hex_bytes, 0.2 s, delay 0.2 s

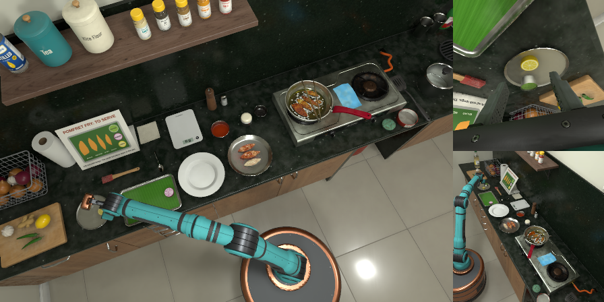R -653 1385 297, -52 85 9, -17 0 -99, 61. Base. Camera 1498, -5 92 39, 100 6 0

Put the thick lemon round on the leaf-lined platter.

7927FE90282C802849729800800800
